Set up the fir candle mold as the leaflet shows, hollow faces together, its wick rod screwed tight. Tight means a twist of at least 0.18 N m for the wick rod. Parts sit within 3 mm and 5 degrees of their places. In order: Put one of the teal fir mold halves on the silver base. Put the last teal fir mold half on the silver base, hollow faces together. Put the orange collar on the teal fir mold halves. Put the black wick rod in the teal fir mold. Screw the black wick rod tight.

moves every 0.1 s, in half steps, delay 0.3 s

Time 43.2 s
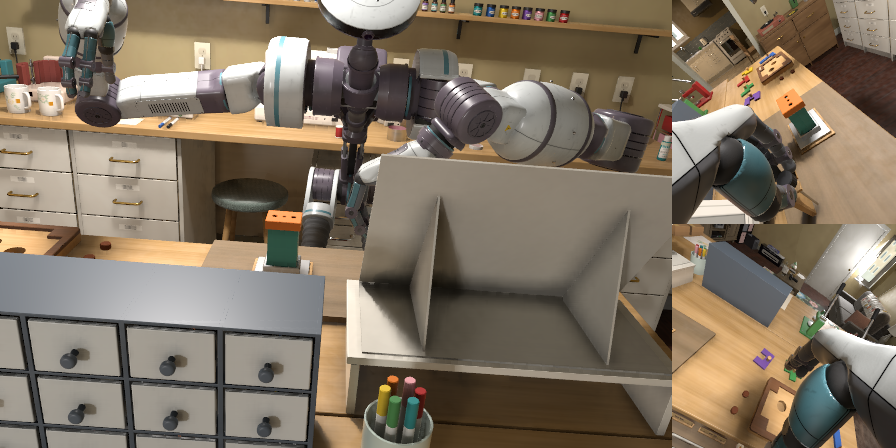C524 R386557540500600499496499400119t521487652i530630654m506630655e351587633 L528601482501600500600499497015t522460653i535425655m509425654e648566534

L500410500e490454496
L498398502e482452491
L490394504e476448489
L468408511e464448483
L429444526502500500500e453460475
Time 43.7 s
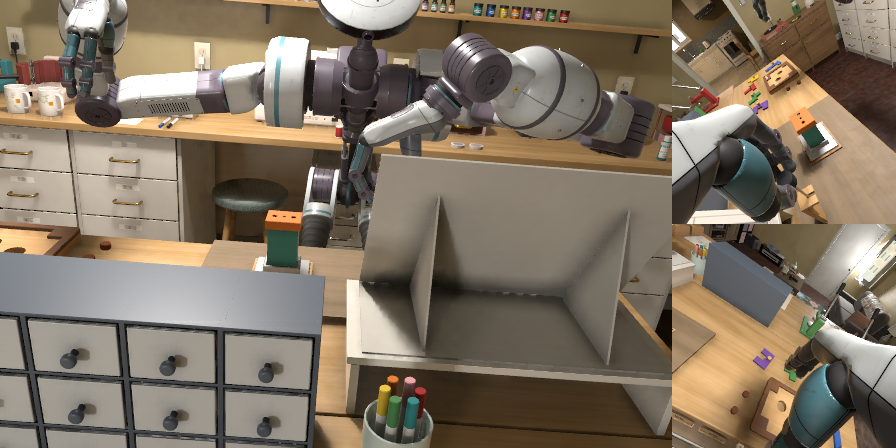C524 R386557540500600499496499400119t521487652i530630654m506630655e351587633 L528582481500600501600500497015t522460653i535425655m509425654e647558533

L399478537e441474466
L389496539e433480464
L393500539e433478468
L405506537e441488472
L419508532500500502500e447494476
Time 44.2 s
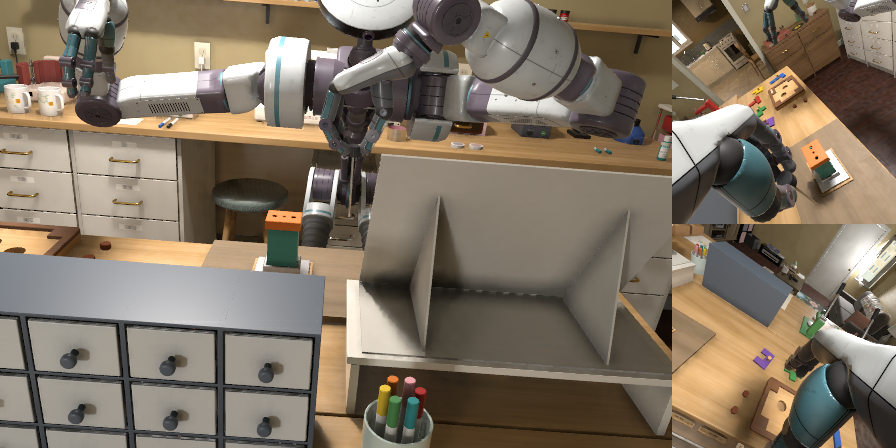C524 R386557540500600499496499400119t521487652i530630654m506630655e351587633 L514565487500600502600500497015t522460652i535425655m509425654e636547527

L435510524e457492483
L453514517e472496489
L470512511t504476492
L486512506
L496506502
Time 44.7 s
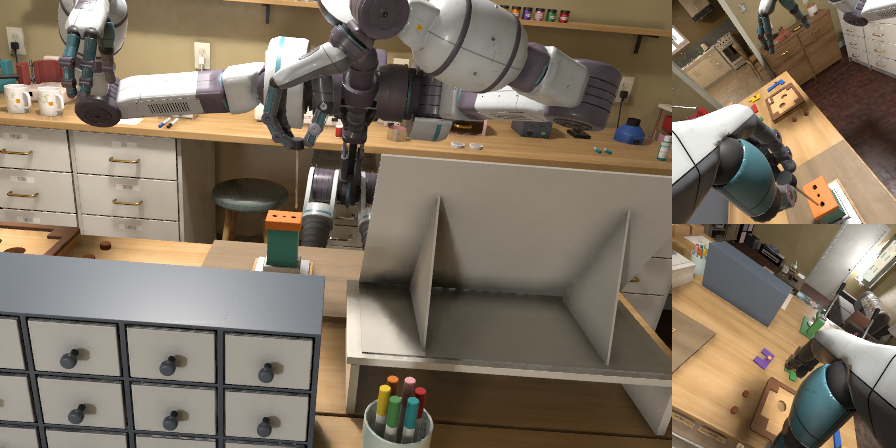C524 R386557540500600499496499400119t521487652i530630654m506630655e351587633 L490567495501600502600499497015t522460652i535425655m509425654e620543520

hold
L500500500
hold
L500502500500500502500
L500508500500500504500
L500512500498500504500t504477492m499511495
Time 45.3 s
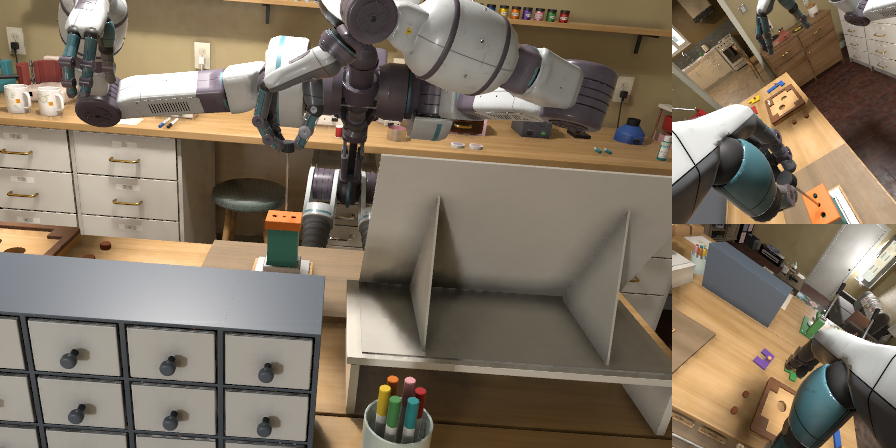C524 R386557540500600499496499400119t521487652i530630654m506630655e351587633 L485569497500600502600500497015t522460653i535425655m509425654e617543519

L500512502
L500508502
L500506500
L500506498
L500508498
